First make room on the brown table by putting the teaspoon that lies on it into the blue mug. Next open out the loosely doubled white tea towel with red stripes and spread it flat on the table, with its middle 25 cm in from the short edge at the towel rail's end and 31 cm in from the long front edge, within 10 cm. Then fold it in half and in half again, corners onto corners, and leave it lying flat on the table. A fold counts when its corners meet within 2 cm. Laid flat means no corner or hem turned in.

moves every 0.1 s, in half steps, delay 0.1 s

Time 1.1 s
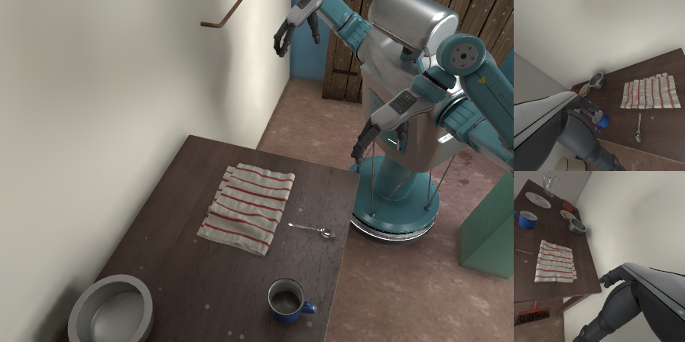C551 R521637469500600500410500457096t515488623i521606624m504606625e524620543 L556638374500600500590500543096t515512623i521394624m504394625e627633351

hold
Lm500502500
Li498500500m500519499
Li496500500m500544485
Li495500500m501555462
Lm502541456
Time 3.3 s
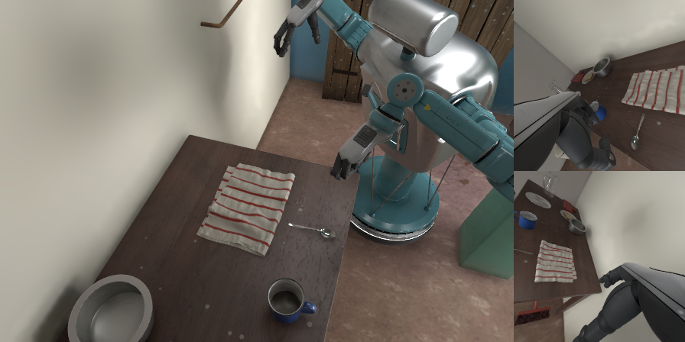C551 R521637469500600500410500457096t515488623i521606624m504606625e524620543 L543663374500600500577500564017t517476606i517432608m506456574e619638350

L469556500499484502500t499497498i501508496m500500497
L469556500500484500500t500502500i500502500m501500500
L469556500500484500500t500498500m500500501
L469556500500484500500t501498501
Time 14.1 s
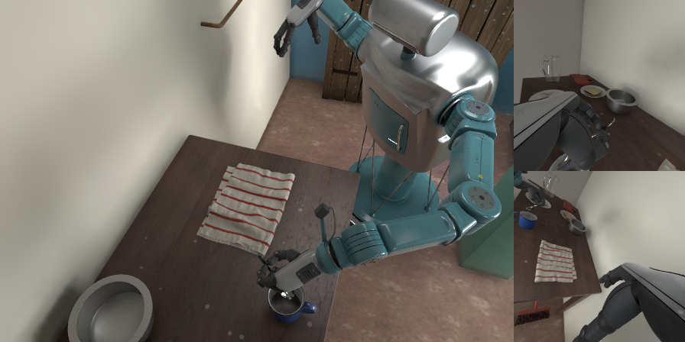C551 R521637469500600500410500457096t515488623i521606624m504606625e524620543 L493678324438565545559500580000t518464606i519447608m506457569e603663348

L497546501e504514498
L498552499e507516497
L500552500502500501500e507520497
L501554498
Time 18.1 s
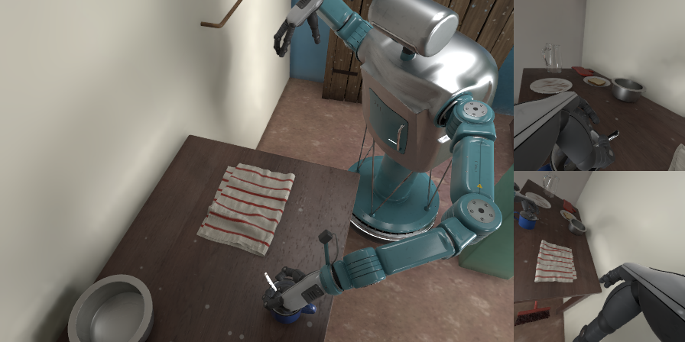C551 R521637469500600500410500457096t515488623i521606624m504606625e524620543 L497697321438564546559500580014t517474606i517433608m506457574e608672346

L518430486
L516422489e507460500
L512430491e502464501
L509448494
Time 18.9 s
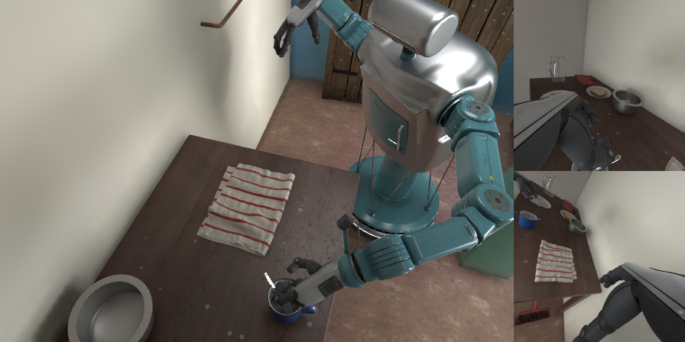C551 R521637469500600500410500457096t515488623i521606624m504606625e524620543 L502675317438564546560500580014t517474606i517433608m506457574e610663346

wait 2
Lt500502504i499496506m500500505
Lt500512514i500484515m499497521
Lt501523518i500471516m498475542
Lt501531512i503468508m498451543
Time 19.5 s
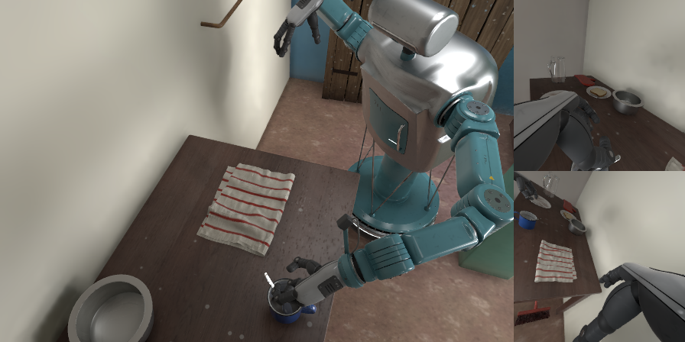C551 R521637469500600500410500457096t515488623i521606624m504606625e524620543 L502675317438564546560500580027t518481616i516422620m506456588e610663346

Lt498526504i505480501m499443528
Lm500466510
Lt497507499i502497500m500481501
Lm500492499
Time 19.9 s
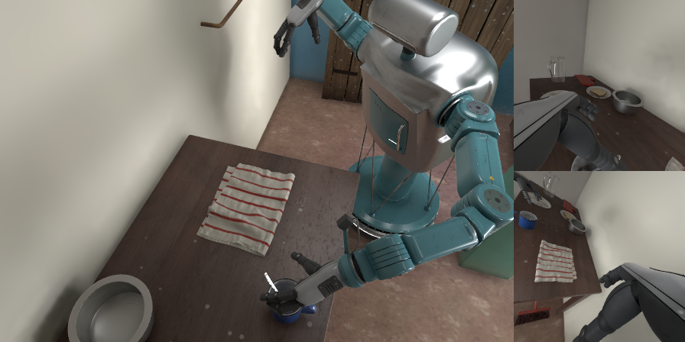C551 R521637469500600500410500457096t515488623i521606624m504606625e524620543 L502675317438564546560500580096t516510624i520396624m504402626e610663346

Lt499495501i500505501m500501499
L496502510497502501500t500493502i500507502m500502500
L492502521494508499500t500485503i500511502m500505500
L484504537489514495500t500497500i500503500m500503500
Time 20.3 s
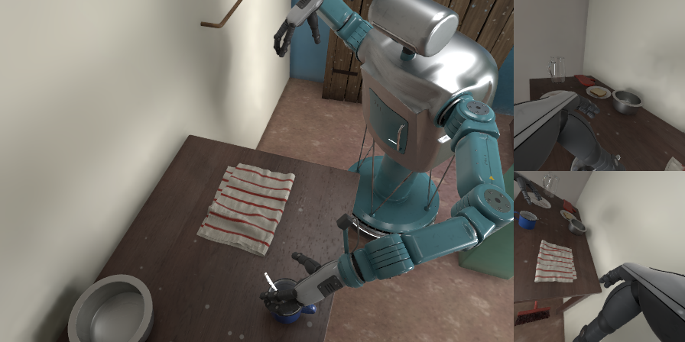C551 R521637469500600500410500457096t515488623i521606624m504606625e524620543 L502675318438564546560501580094t515507624i521399625m504399625e610663346

L476504554484520495500t500494501i500504501m500503500
L473506566480526495500t500505499i500497499m500501500
L473506570480528495500
L471506574478528494500t500504499
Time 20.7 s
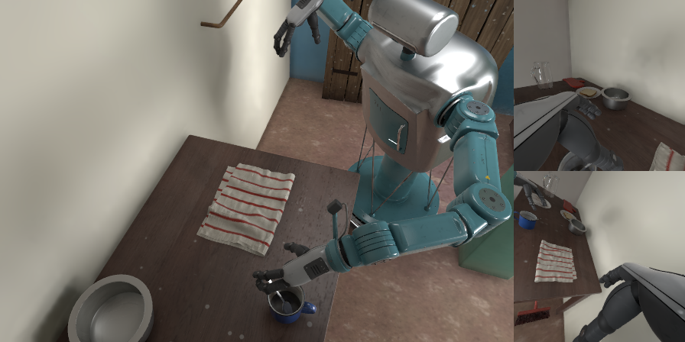C551 R521637469500600500410500457096t515488623i521606624m504606625e524620543 L498677328447571546571507571083t515501625i521404626m504401625e607663347

L468506574478528494500e470488514
L469506573478528494500
L471506574480528495500
L471508574481528493500
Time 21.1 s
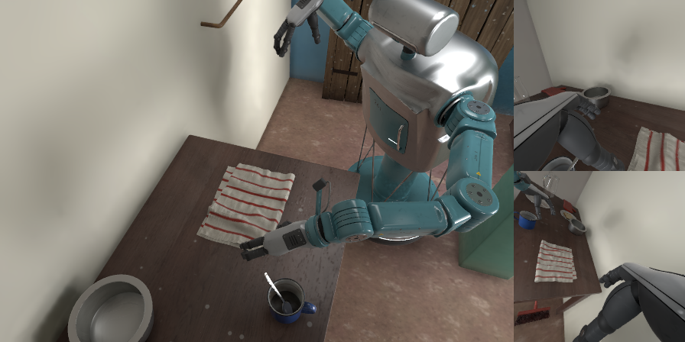C551 R521637469500600500410500457096t515488623i521606624m504606625e524620543 L492678343460581543584513553088t515505625i521401625m504401625e601661350

L471508574479528492500
L471510574478528494500
L471512574478528494500
L471516574478528494500e458488530
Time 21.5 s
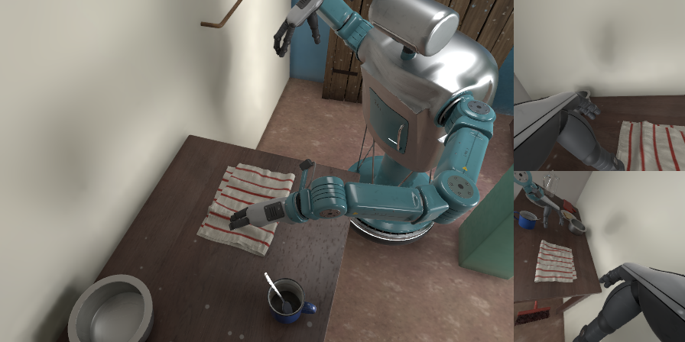C551 R521637469500600500410500457096t515488623i521606624m504606625e524620543 L485681361474590536594515530088t515505624i521401625m504401625e589660356

L470518575480528495500e456488534
L470520575480528495500
L470520575478528494500
L473520575478528494500
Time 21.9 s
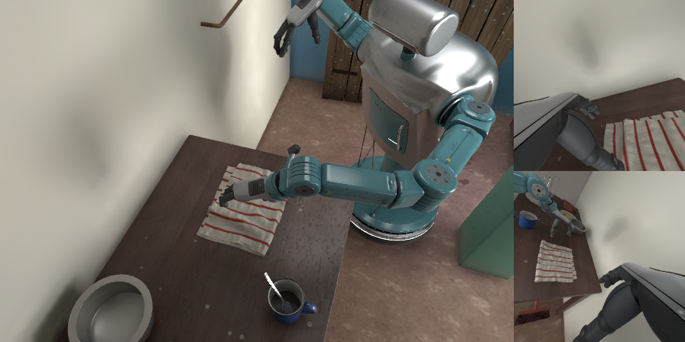C551 R521637469500600500410500457096t515488623i521606624m504606625e524620543 L480685375484595528599514510088t515505624i521401625m504401625e582658362

L473520575480528495500
L471520574480526495500
L470520575478526494500
L474518573480526495500
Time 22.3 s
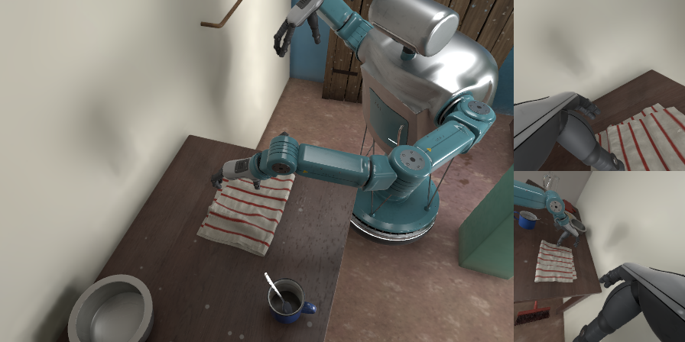C551 R521637469500600500410500457096t515488623i521606624m504606625e524620543 L474690392494599513599508485088t515505624i521401625m504401625e569658377

L475518567482524496500
L481514549486518496500
L486510534490512496500
L493504515496506500500
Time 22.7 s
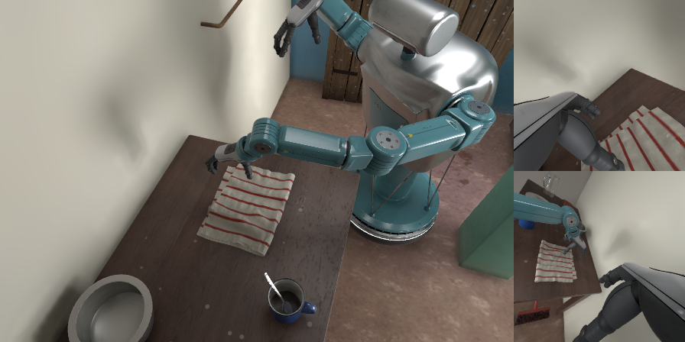C551 R521637469500600500410500457096t515488623i521606624m504606625e524620543 L470693403498600502595502470088t515505624i521401625m504401625e563658388

hold
L501500498
L500500500500500500500
hold
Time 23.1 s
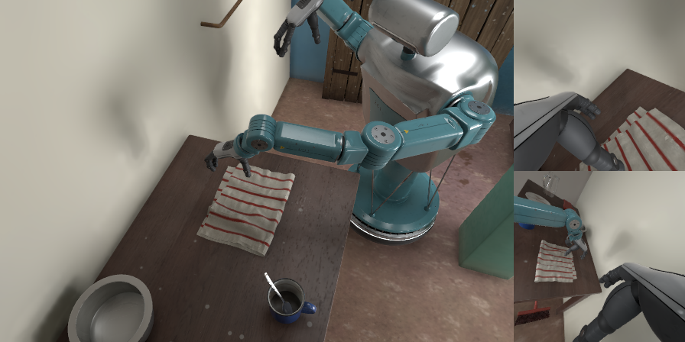C551 R521637469500600500410500457096t515488623i521606624m504606625e524620543 L469693405499600500595501468088t515505624i521401625m504401625e562658391

hold
R498504499e491510492 L500506500
R497518498e471538478 L498522499e494534491
R495540497501500498500e456562465 L497542498501500498500e488568485
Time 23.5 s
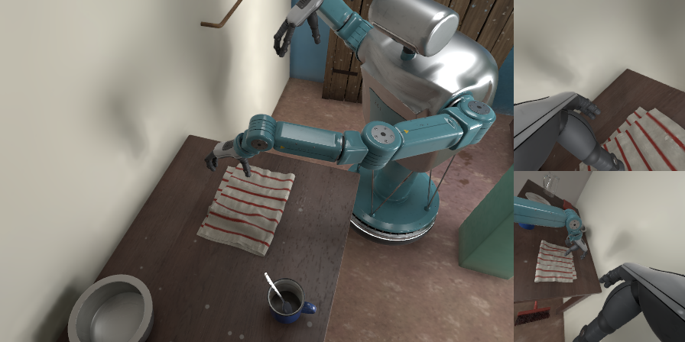C551 R521637469500600500410500457096t515488623i521606624m504606625e523620542 L469694405499600500595501467088t515505624i521401625m504401625e562658391

R492552497e454572467 L497558498e486586482
R496542500e470554479 L498544499e488574481
R502532501e486534492 L500530500e490560482
R504530500e492528497 L502528501e489560484
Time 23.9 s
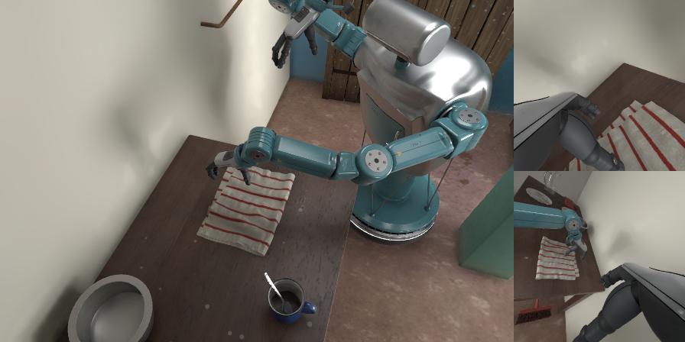C551 R519646468501600500410501457096t515488623i521606624m504606625e514633536 L468704405500600501595501467088t515505624i521401625m504401625e559673387

R502534501e492528497 L500534500e487566487
R503528502e495526497 L502526501e485566491
R507512504e499516497 L503506502499500502500e486552496
R506500501 L503496502e490526501
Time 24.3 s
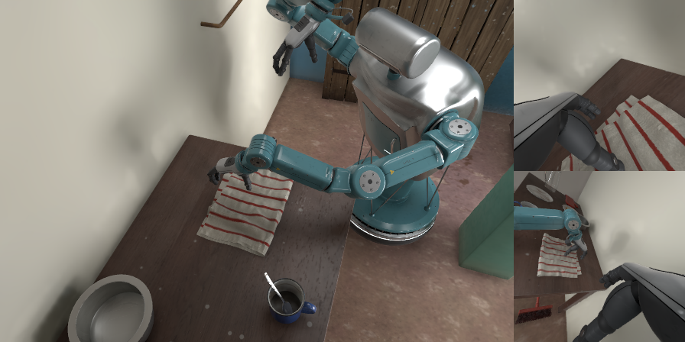C551 R520653469501600500410501457096t515488623i521606624m504606625e513640536 L469710405499600501595501468088t515505624i521401625m504401625e556690384

Le498506503
hold
R497504501500500500500
hold
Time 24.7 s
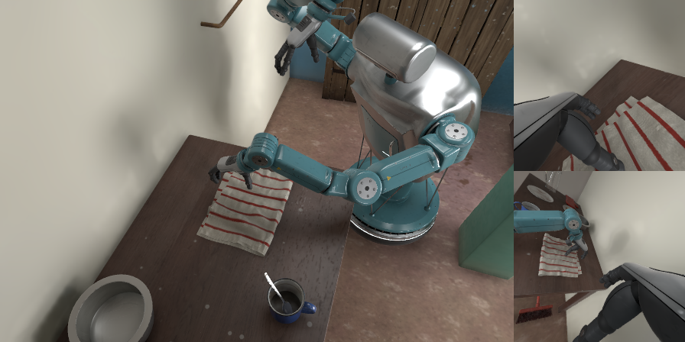C551 R521653469500600500410500457096t515488623i521606624m504606625e513640536 L469709405498600500595502468088t515505624i521401625m504401625e556690384

hold
Le504482486
Le508468476
Le508466476
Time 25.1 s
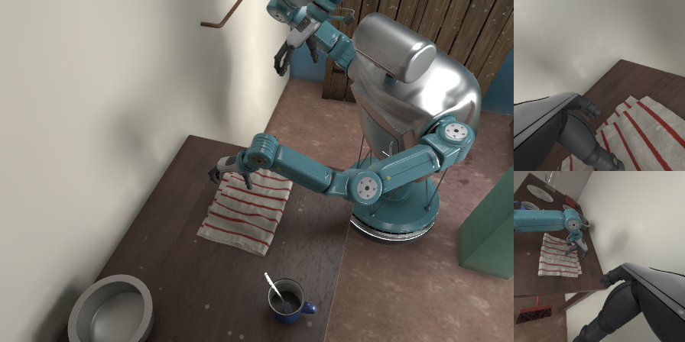C551 R521653469500600500410500457096t515488623i521606624m504606625e513640536 L469709405498600500595501467088t515505624i521401625m504401625e556689383

Le507466481
Le508464484
Le508460486
Le509460489
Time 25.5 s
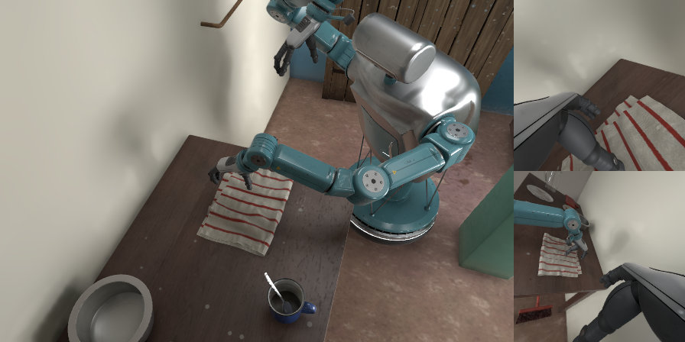C551 R521653469500600500410500457096t515488623i521606624m504606625e513640536 L469709405499600500595501468088t515505624i521401625m504401625e558682379

Le510460492
Le507462497
Le504464500
Le505462503
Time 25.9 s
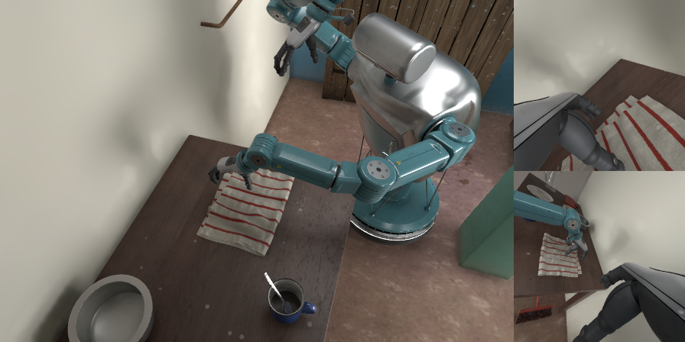C551 R521653469500600500410500457096t515488623i521606624m504606625e513640536 L469710405498600500595501468088t515505624i521401625m504401625e560673377

hold
hold
hold
hold
L502504501
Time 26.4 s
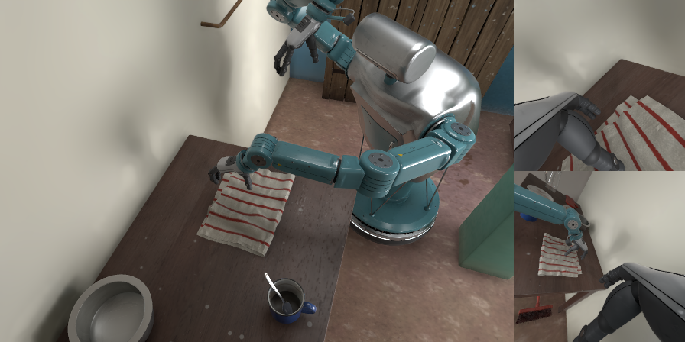C551 R521653469500600500410500457096t515488623i521606624m504606625e513640536 L469709405498600500595502468088t515505624i521401625m504401625e561669378

L502510501
L503520502
L504528505498502499500
L506530506
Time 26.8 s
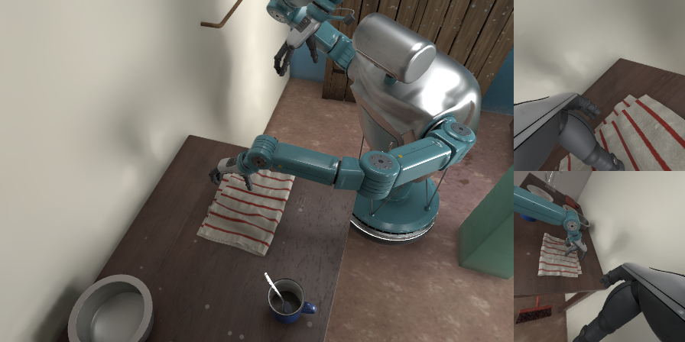C551 R521653469500600500410500457096t515488623i521606624m504606625e513640536 L469712405498600500595502468088t515505624i521401625m504401625e561669377

L507530507
L505522503e504502493
L502514504
hold
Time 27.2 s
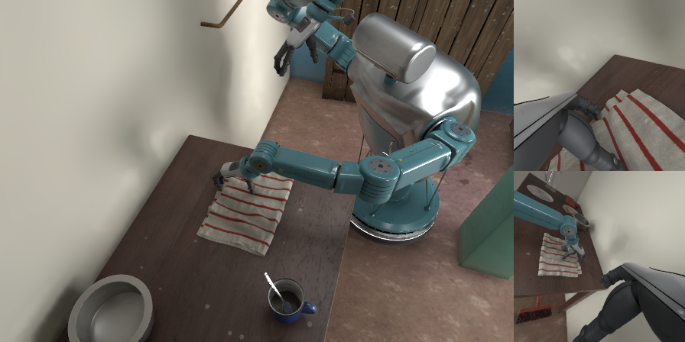C551 R521653469500600500410500457096t515488623i521606624m504606625e513640536 L470717407499600500594501467088t515505624i521401625m504401625e562671375

hold
hold
L500502500
L500506500
L500510500
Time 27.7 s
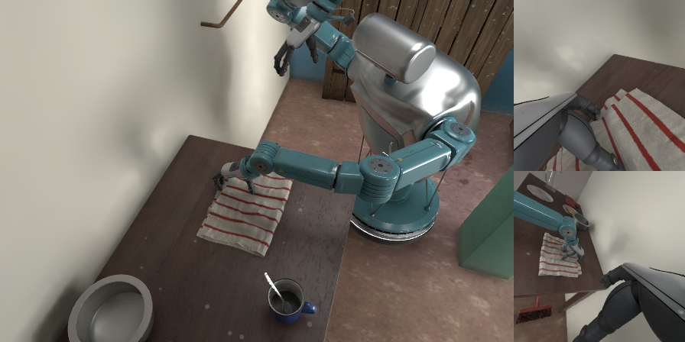C551 R521653469500600500410500457096t515488623i521606624m504606625e513640536 L471718407499600500594501467088t515505624i521401625m504401625e562671375

L500512500
L500510500
L500500500
hold
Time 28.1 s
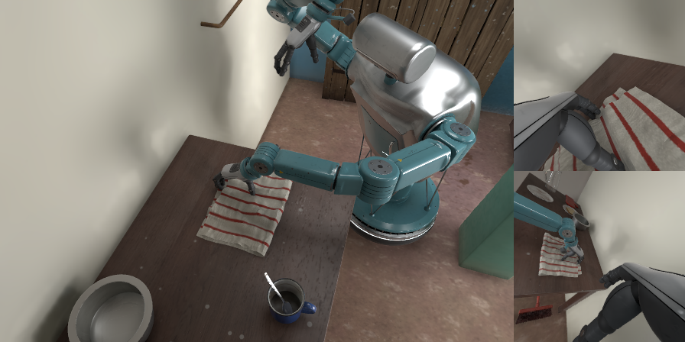C551 R521653469500600500410500457096t515488623i521606624m504606625e513640536 L471720407499600500594501467089t515505624i521401625m504402625e562672375

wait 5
L500502500t500499500
L501504498
L503506499
L506508499501500498500
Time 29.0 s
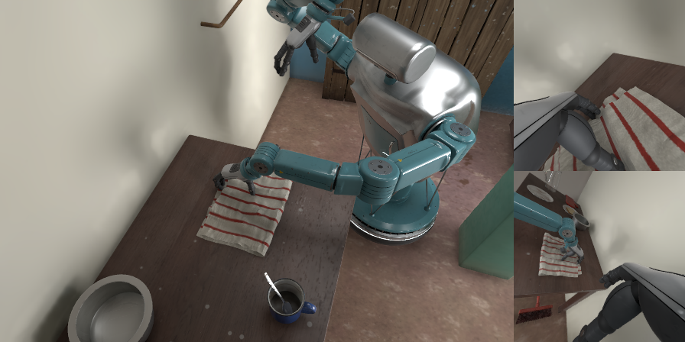C551 R521653469500600500410500457096t515488623i521606624m504606625e513640536 L471720407499600500594501467088t515505624i521401625m504401625e562672375

L516508493
L531508488
L549508481t500501500m500502501
L561508477500500496500m500503501
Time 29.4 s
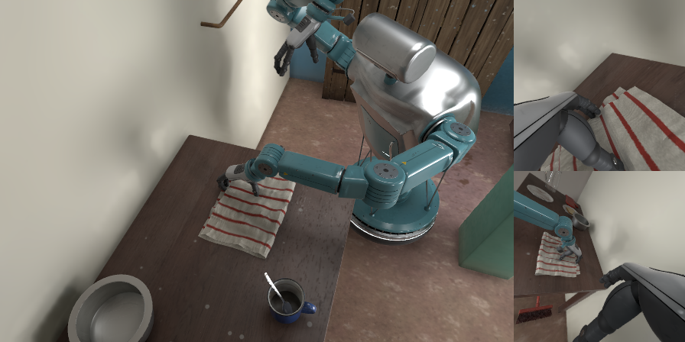C551 R521653469500600500410500457096t515488623i521606624m504606625e513640536 L475720405499600500594501467088t515504624i521401625m504400625e564672372

L571508473
L576508472
L581508472t501501500m500504500
L581508472
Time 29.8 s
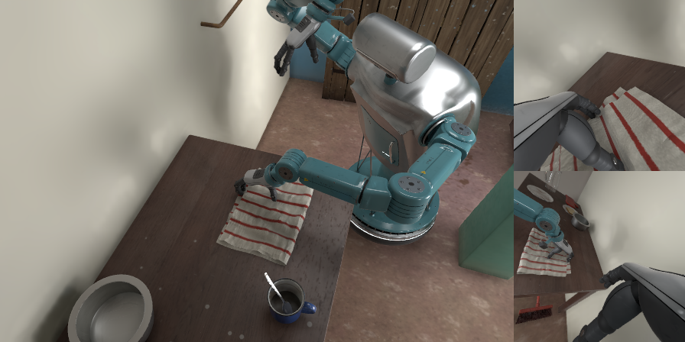C551 R521653469500600500410500457096t515488623i521606624m504606625e513640536 L489720400499600500594501467089t515504624i521401625m504400625e575670360

L579508471m500504501
L579508471m500504501
L579508471
L581508472
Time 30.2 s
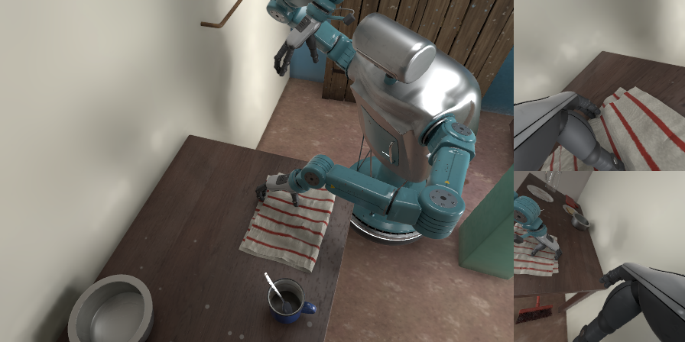C551 R521653469500600500410500457096t515488623i521606624m504606625e513640536 L505720395499600500594501467088t515505625i521401625m504401625e589669350

L579508471
L578508473
L572508474
L563508478
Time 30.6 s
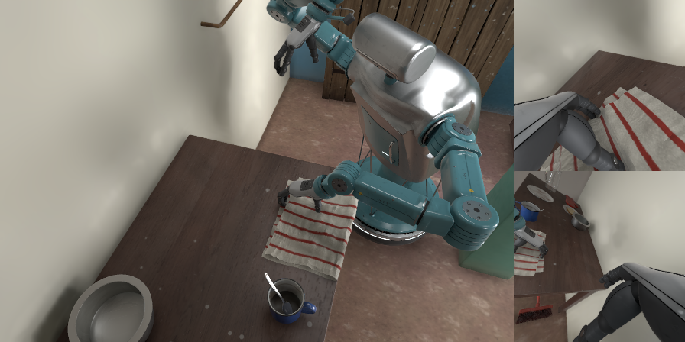C551 R521653469500600500410500457096t515488623i521606624m504606625e513640536 L521720389499600500594501467088t515505625i521401625m504402625e604671343

L548508483t500501499
L533506488
L519506493
Lt500501500
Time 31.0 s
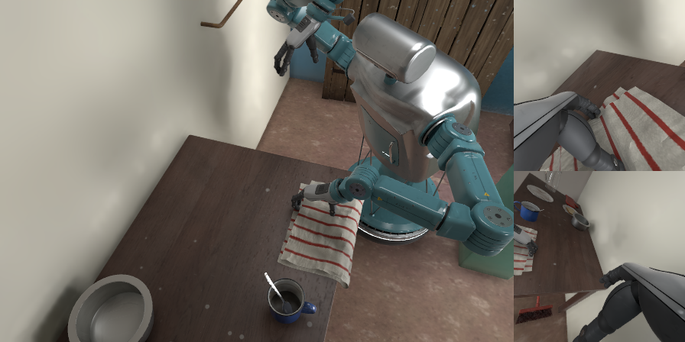C551 R521653469500600500410500457096t515488623i521606624m504606625e513640536 L530720386499600500594501467089t515505624i521401625m504402625e615673341

hold
Lt500499500
hold
L503508499t500499500
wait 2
L503508499
L507508497
L515510495t500500501m501503501
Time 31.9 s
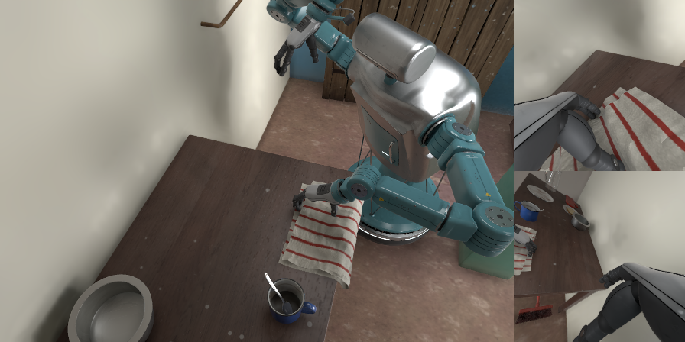C551 R521653469500600500410500457096t515488623i521606624m504606625e513640536 L530720386499600500594501467088t515505624i521401625m504402625e616673341

L527508491499500494500
L536508487
L544508485
L551508482m500505500
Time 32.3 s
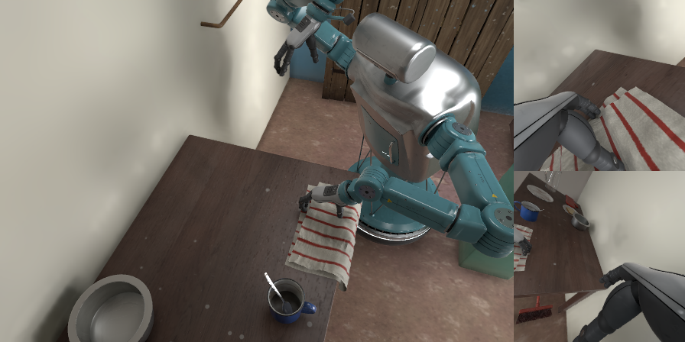C551 R521653469500600500410500457096t515488623i521606624m504606625e513640536 L536720384500600500594500467089t515505625i521401625m505401625e620674340

L554508482
L554508482
L551506482
L546506483m499503501
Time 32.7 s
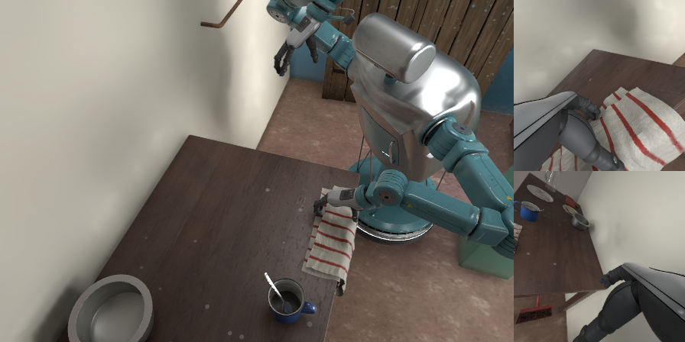C551 R521653469500600500410500457096t515488623i521606624m504606625e513640536 L548720380500600500594500467088t515505625i521401625m505402625e635678340

L536506487
L527506491
L518506494
hold
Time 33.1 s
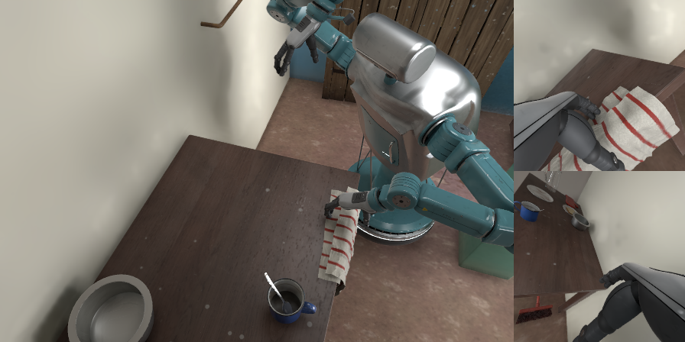C551 R521653469500600500410500457096t515488623i521606624m504606625e513640536 L553720378500600500594500467088t515505625i521401625m504402625e641680341

hold
hold
hold
hold
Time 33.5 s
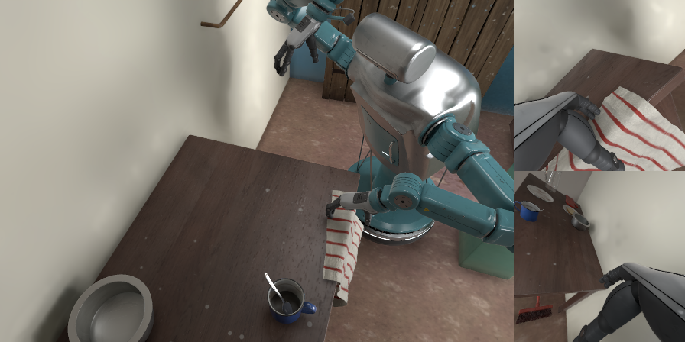C551 R521653469500600500410500457096t515488623i521606624m504606625e513640536 L554720378500600500594500467088t515505625i521401625m504402625e642680341

Lm501503501
hold
hold
L503508499
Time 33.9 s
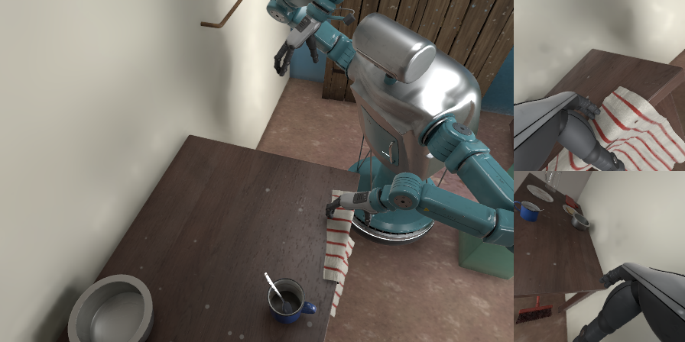C551 R521653469500600500410500457096t515488623i521606624m504606625e513640536 L553720378500600500594500467088t515505625i521401625m504402625e642680341

hold
L500508500
L493508503m500502501
L482508506
